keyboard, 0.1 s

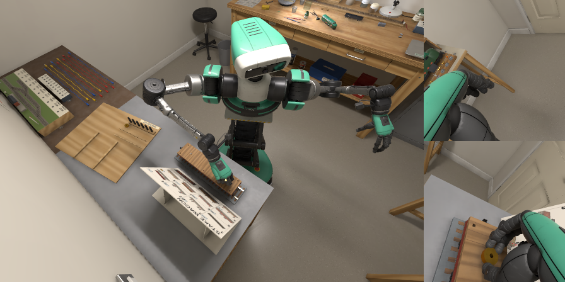R 17 892 369, 3 100 -5, 57 -6 -82, 19, tips 14 30 123, 23 64 125, 6 64 125, -10 40 63, -21 39 56. L 669 797 502, 0 100 0, -28 0 96, 96, tips 15 12 123, 21 -106 124, 4 -106 125, -13 -107 122, -28 -104 102. Base. Camera 1826, -5 84 55, 100 5 0

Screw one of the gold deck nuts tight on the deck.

R> d1 e8 x16 thumb 0 2 -2 index 0 -1 -1 middle 0 -1 -1 little -1 -1 0
